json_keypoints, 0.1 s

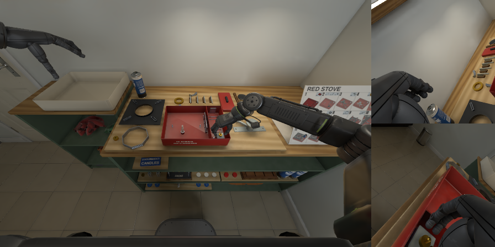R 491 -166 98, 0 -2 -100, -1 100 -2, 33, tips 12 16 105, 20 61 105, 6 62 106, -9 33 55, -18 33 49. L 522 361 407, 26 -16 -95, -81 50 -31, 81, tips 13 10 103, 18 -89 104, 3 -90 105, -11 -90 102, -24 -88 86. Base. Head 0 48. Camera 132 1 569, 67 0 -74, 0 -100 0
{"right": {"points": [491.7, -164.2, 218.2, 491.6, -192.7, 98.6, 491.3, -139.7, 97.7], "thumb": [12.2, 16.1, 104.6], "index": [20.1, 61.3, 105.5], "middle": [5.5, 61.9, 105.7], "ring": [-8.5, 33.4, 54.9], "little": [-17.8, 33.2, 48.8]}, "left": {"points": [491.1, 380.7, 521.0, 481.5, 386.3, 391.3, 562.8, 335.6, 422.2], "thumb": [12.6, 10.3, 103.3], "index": [17.7, -89.0, 104.3], "middle": [3.3, -89.5, 105.2], "ring": [-10.6, -90.1, 102.1], "little": [-23.6, -87.9, 85.7]}, "base": [0.0, 0.0, 0.000], "head": [-0.001, 0.836]}

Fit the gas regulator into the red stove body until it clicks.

{"right": {"points": [491.7, -164.1, 218.1, 491.6, -188.1, 98.5, 491.3, -144.1, 97.8], "thumb": [13.2, 25.1, 102.6], "index": [19.1, 57.3, 104.5], "middle": [5.5, 56.9, 103.7], "ring": [-8.8, 33.4, 54.2], "little": [-17.4, 33.3, 49.6]}, "left": {"points": [491.3, 380.6, 520.9, 481.8, 386.4, 391.2, 563.0, 335.6, 422.0]}, "base": [0.0, -0.1, 0.000]}
